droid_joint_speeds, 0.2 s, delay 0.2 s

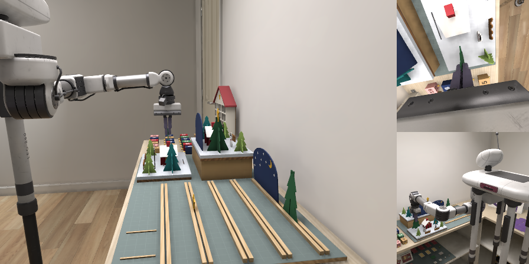R joints -96 94 85 99 85 94 87, 598 373 134, 0 0 -100, -100 1 0, 3. Torso joints 641. Base. Camera 571 -772 334, 13 98 -17, 99 -14 -1

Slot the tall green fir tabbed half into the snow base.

[-0.01, -0.01, 0.01, 0.03, 0.01, -0.01, -0.01, 1.00, 0.000, 0.000, 0.000, 0.00]
